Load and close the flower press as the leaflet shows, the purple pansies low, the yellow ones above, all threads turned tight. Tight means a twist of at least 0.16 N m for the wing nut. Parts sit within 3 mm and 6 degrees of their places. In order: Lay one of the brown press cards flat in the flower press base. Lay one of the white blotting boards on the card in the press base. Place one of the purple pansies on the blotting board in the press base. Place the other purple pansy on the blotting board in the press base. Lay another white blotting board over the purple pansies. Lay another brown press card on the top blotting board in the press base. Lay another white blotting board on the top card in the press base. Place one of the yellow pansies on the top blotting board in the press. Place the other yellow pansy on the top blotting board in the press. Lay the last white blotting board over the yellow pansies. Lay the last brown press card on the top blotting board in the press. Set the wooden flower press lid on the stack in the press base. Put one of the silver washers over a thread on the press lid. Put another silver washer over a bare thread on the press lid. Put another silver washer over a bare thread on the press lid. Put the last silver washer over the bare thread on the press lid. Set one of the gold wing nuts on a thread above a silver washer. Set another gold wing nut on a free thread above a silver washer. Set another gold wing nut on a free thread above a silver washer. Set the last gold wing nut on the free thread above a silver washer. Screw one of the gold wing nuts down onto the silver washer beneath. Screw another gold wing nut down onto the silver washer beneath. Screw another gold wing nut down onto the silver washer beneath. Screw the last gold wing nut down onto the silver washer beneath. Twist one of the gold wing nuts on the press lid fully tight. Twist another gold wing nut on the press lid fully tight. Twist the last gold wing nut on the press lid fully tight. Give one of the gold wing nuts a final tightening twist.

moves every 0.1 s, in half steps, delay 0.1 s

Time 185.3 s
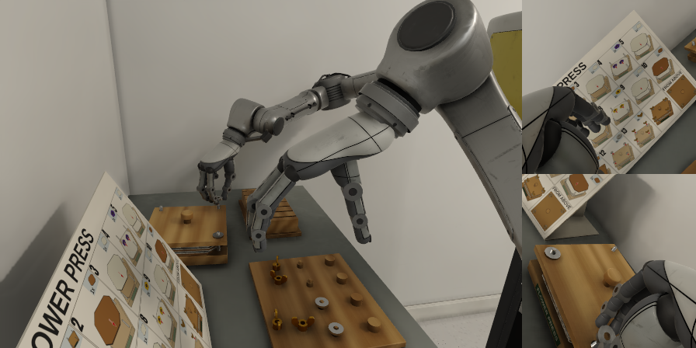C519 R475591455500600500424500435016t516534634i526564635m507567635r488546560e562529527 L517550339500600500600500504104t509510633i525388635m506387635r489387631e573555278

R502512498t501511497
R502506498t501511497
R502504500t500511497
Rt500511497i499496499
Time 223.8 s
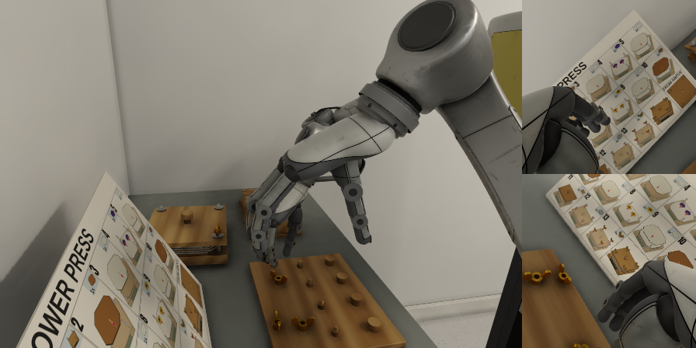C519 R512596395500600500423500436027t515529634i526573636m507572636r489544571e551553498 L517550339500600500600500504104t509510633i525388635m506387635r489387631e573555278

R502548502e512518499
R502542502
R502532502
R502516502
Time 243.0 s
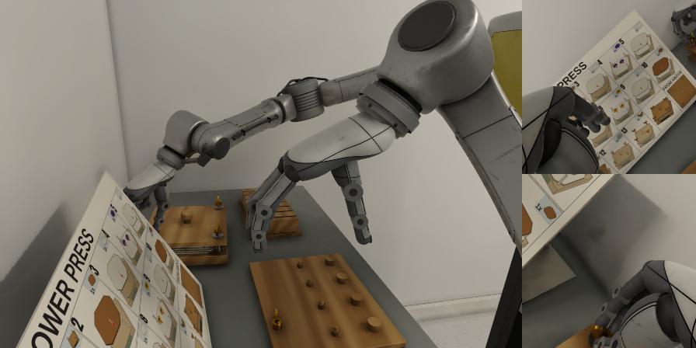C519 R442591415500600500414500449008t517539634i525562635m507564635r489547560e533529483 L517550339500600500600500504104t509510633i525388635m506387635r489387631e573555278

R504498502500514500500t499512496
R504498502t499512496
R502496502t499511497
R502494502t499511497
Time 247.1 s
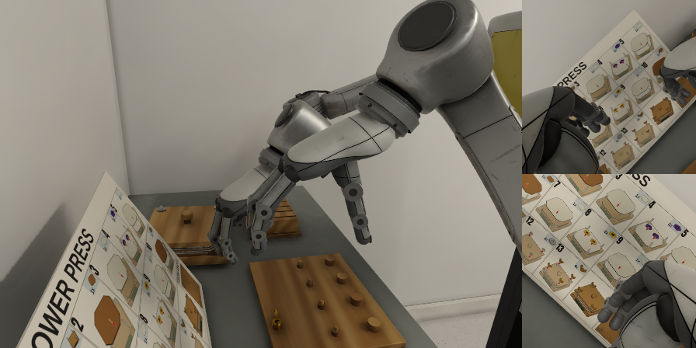C519 R499583373499600500408499460027t515529635i526572636m507573635r489543571e534539472 L517550339500600500600500504104t509510633i525388635m506387635r489387631e573555278

R563556457e517546459
R548548471e516538469
R533534482e511526479
R517516491e505512490
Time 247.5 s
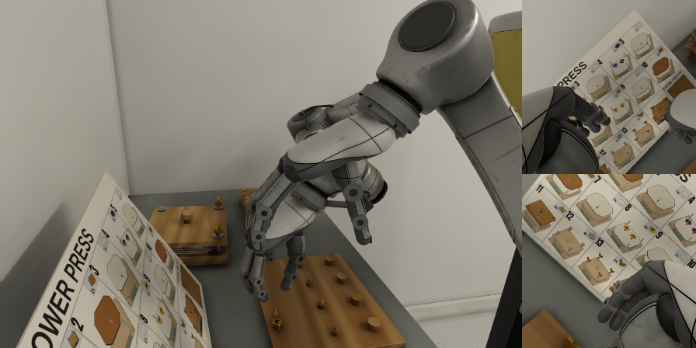C519 R509593365499600501408500460027t515529635i526572636m507573635r489543571e537547465 L517550339500600500600500504104t509510633i525388635m506387635r489387631e573555278

R508504497
R502498500
hold
hold
R500510502498502500500
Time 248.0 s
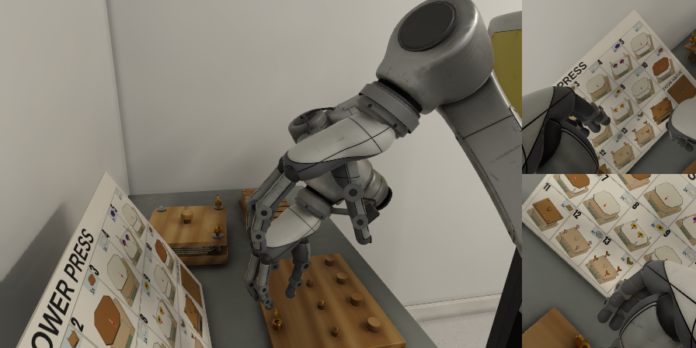C519 R510594365499600501408500460027t515529635i526572636m507573635r489543571e537548464 L517550339500600500600500504104t509510633i525388635m506387635r489387631e573555278

R500526502498502498500
R500540502
R500548502
R500546502
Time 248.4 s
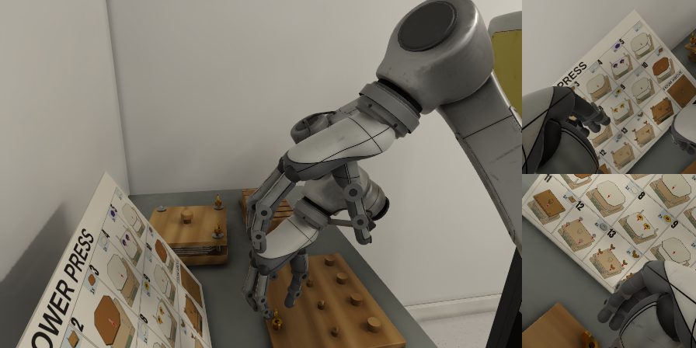C519 R509602365500600500408500461027t515529635i526572636m507573635r489543571e539552464 L517550339500600500600500504104t509510633i525388635m506387635r489387631e573555278

R500538502e510514499
R502522502e504506500
hold
R502500502
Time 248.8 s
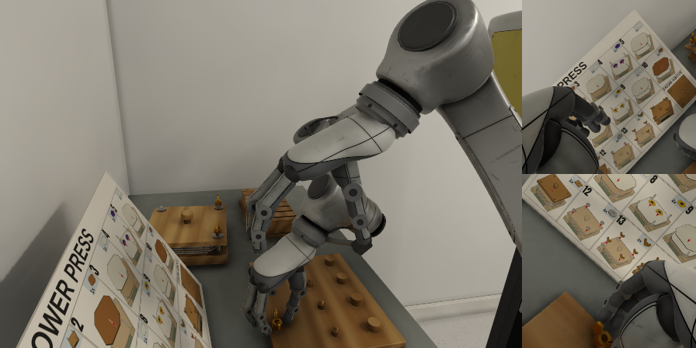C519 R509607364500600500408500461027t515529635i526572636m507573635r489543571e541554464 L517550339500600500600500504104t509510633i525388635m506387635r489387631e573555278

hold
Rt500502500i500499500m500499500
Rt501506500i500495500m500496500
Rt501507500i500495500m500495500
Rt501507500i500494500m500495500
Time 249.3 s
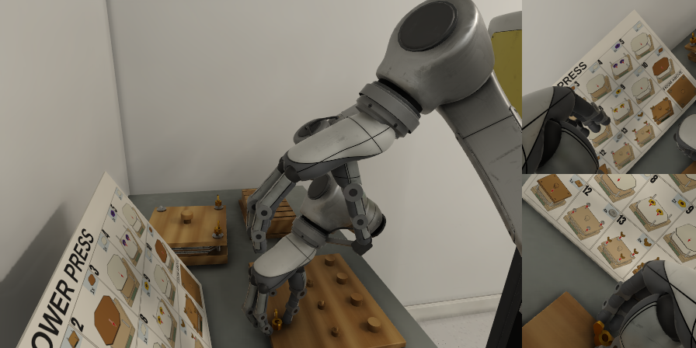C519 R509607365500600500408500461019t516533635i526568636m507570635r489543571e541554464 L517550339500600500600500504104t509510633i525388635m506387635r489387631e573555278

Rt501506500i500494500m500495500
Rt501506500i500494500m500495500
Rt501507500i500494500m500495500
Rt500502499i500499499m500494500
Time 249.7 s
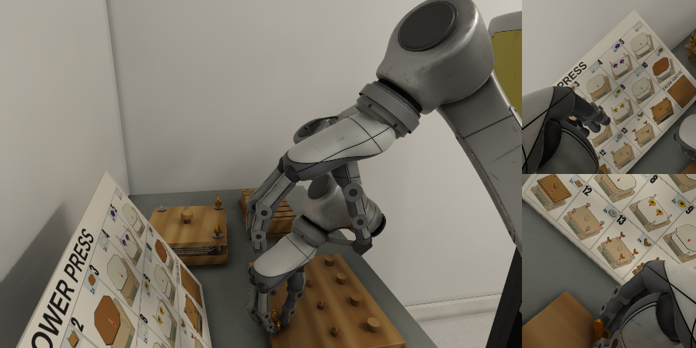C519 R509607365500600500408500461010t516537636i526563636m507564636r489543571e541554464 L517550339500600500600500504104t509510633i525388635m506387635r489387631e573555278

Rt501506498i499497499m500498499
Rt501511497i499495498m499497498r500500499
Rt502516495i499493498m499496497r500500497
Rt502516495i498492497
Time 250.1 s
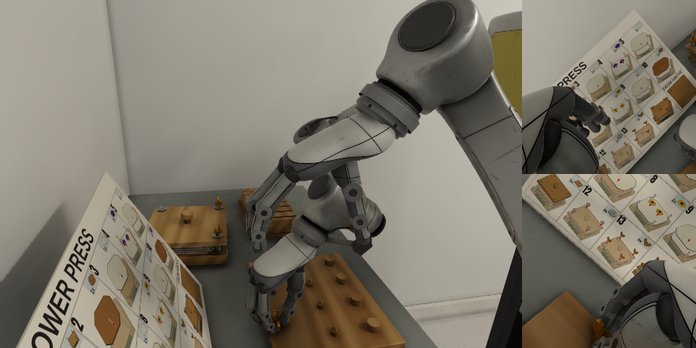C519 R509607365500600500408500461008t516538635i526563636m507563635r489543570e541554464 L517550339500600500600500504104t509510633i525388635m506387635r489387631e573555278

Rt502515495r500500497
R502486502t501514496m500495498r500500497
R500470504t501514496r500500497
R485454519500498500500t501513496i499491497r500500497
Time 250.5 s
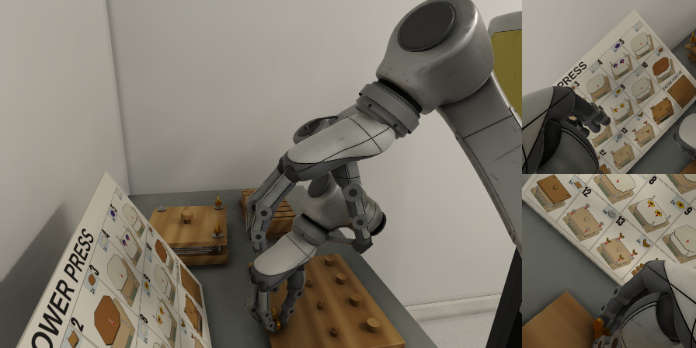C519 R509605365500600500408500461008t517539635i526563636m507563635r489543566e540553464 L517550339500600500600500504104t509510633i525388635m506387635r489387631e573555278

R469444542500494500500t501514495r500501497
R452440562500490500500t501514496r500501497e480448564
R443442572498488500500t501514496e481438572
R437444579500488500500t501513496r500501498
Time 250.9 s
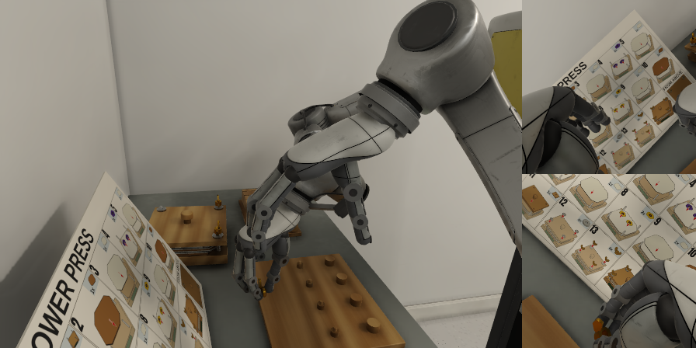C519 R500593376500600500411500455007t517539635i527563636m507563635r489544562e536543476 L517550339500600500600500503104t509510633i525388635m506387635r489387631e573555278

R436448581500488500500t501514496
R436452583500488500500t501514496r500501499
R434458583500488500500t501514496r500502499
R432466587500488500500t501514495
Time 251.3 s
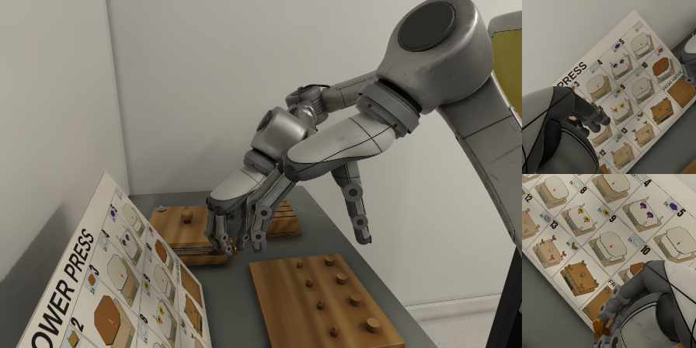C519 R486583393500600500415500447007t517539635i527563636m507563635r489546560e536531491 L517550339500600500600500504104t509510633i525388635m506387635r489387631e573555278

R432470587500488500500t501514495e508446556
R430474587500488500500t501513495e507446548
R430476587500488500500t501513496e507448540
R428480587500488500500t501513496
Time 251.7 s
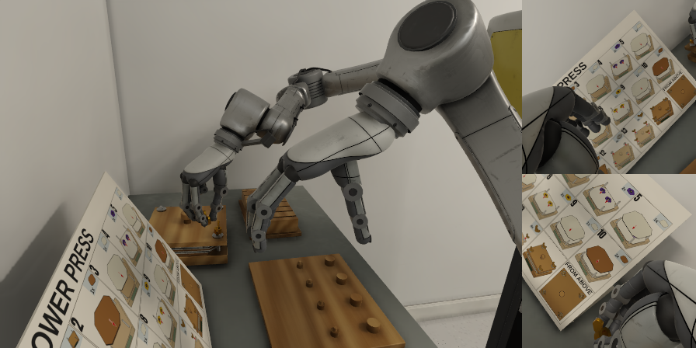C519 R471578411501600500420500440007t517539635i527563636m507563635r489547560e538520502 L517550339500600500600500504104t509510633i525388635m506387635r489387631e573555278

R430486587500488502500t501513496
R430492587500488502500t501514496
R430498589500488500500t501514496
R430506587500486500500t501514496
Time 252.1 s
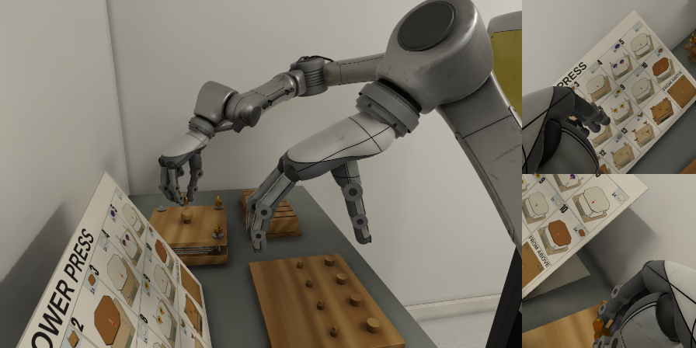C519 R456577430501600500426500433007t517539635i527563636m507563635r489547560e539513506 L517550339500600500600500504104t509510633i525388635m506387635r489387631e573555278

R430516587500486502500t501514496
R438522581500488502500t501514496
R445526570500490502500t501514496
R458520553502492502500t501514496
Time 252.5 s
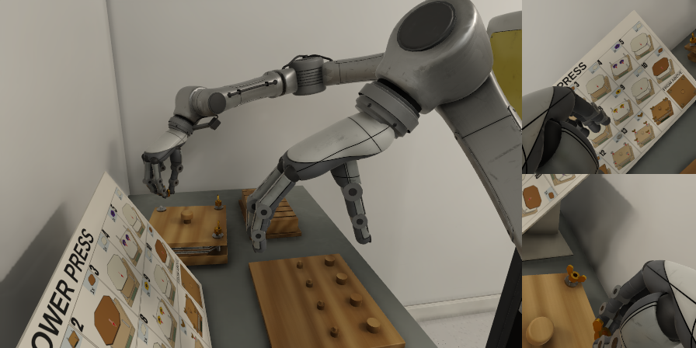C519 R441581447500600499432499426007t517539635i527563636m507563635r489547560e537515501 L517550339500600500600500504104t509510633i525388635m506387635r489387631e573555278

R472514536502494502500t501514495
R487506519t501514495
Rt500513496i497491497
Rt500513496
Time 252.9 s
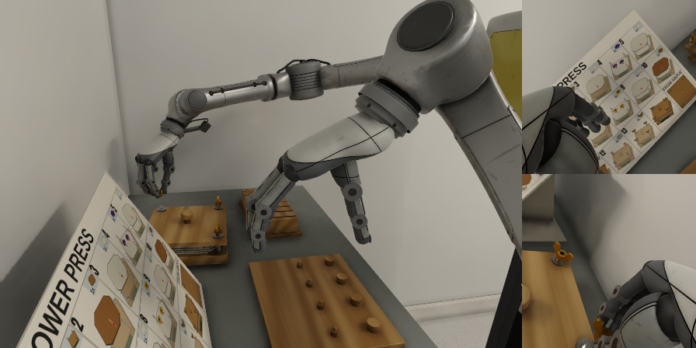C519 R437584452500600499434499425007t517539635i526563636m507563635r489547560e535517498 L517550339500600500600500504104t509510633i525388635m506387635r489387631e573555278

Rt500513496
Rt500514496
Rt500514496
Rt500514496
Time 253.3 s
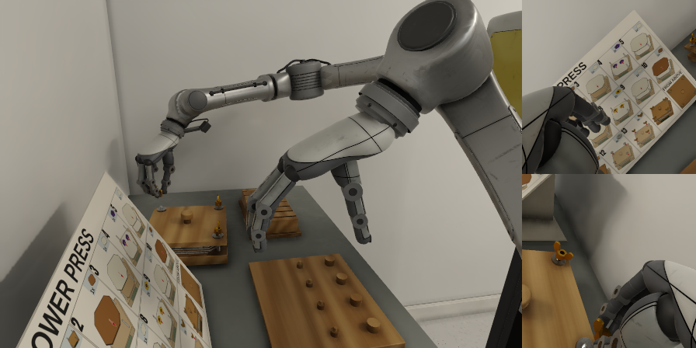C519 R437584452500600500434500425008t516539635i526563636m507563635r489547560e535517498 L517550339500600500600500504104t509510633i525388635m506387635r489387631e573555278

R504496498t500514495
Rt500514495
Rt500514495
Rt500514496
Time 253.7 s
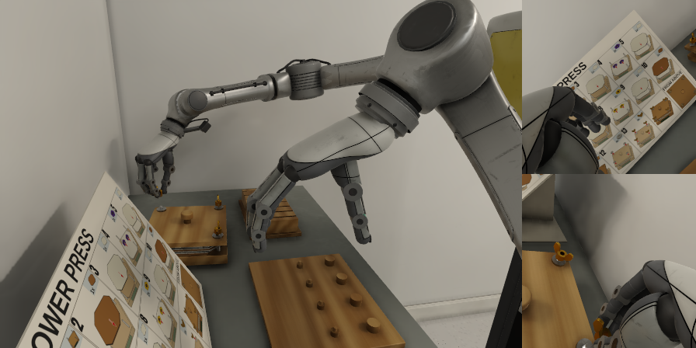C519 R437584452500600500434500425008t517539635i526563636m507563635r489547560e535517498 L517550339500600500600500504104t509510633i525388635m506387635r489387631e573555278

Rt500513496
R504502500t500514496
R506516502t500514496
R506528502t500514496
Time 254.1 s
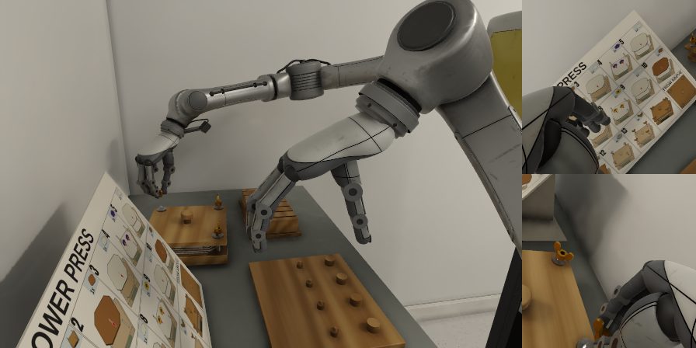C519 R438585452500600500434500425008t516539635i526563636m507563635r489547560e535518498 L517550339500600500600500504104t509510633i525388635m506387635r489387631e573555278

R504530502t500514496
R504526500t499514495
R504520500t499514495
R504510500500504500500t499514495
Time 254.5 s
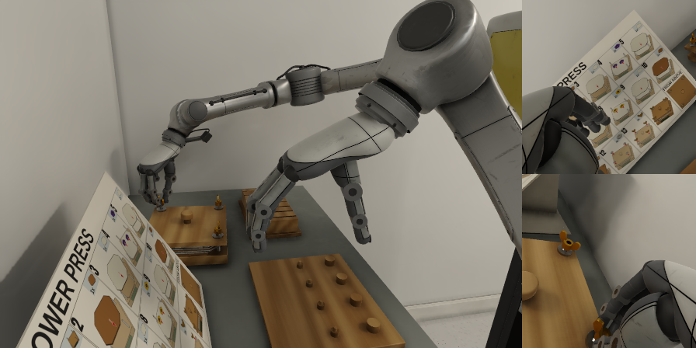C519 R438591452500600500434500425008t517539635i526563636m507563635r489547560e535521496 L517550339500600500600500504104t509510633i525388635m506387635r489387631e573555278

R504502500500518500500t499513496e500494504
R504500502500532500500t499514496
R504500502500538500500t499514496
R504500502500538500500t499514496
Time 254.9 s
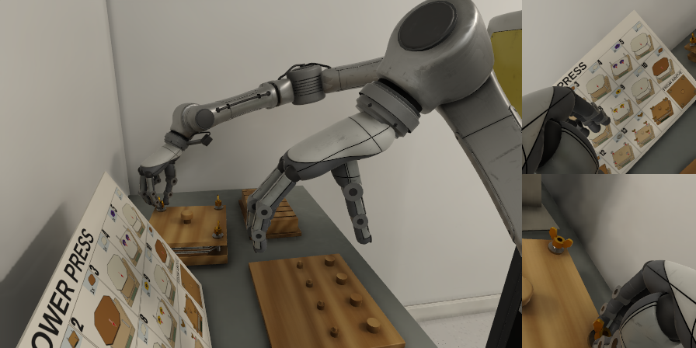C519 R438592452500600500421500438008t517539635i526563636m507563635r489547560e536519500 L517550339500600500600500504104t509510633i525388635m506387635r489387631e573555278

R504500500500538500500t499514496
R504500500500534500500t499513496
R504498500500522502500t499514495
R504496500t499514495
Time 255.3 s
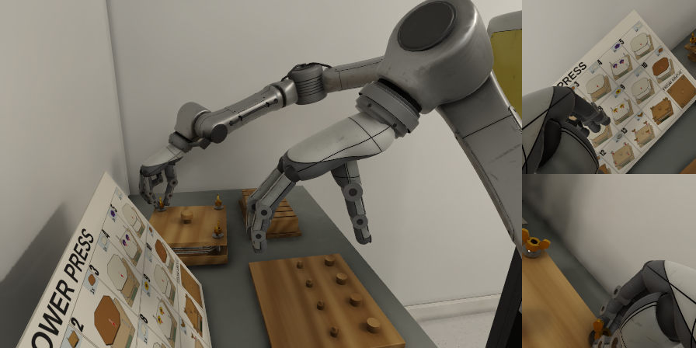C519 R438592452500600500410500457008t517539635i526563636m507563635r489547560e538520502 L517550339500600500600500504104t509510633i525388635m506387635r489387631e573555278

R504494500t498513496
R504492500t498513496
Rt498513496
Rt498513496
Rt498513496
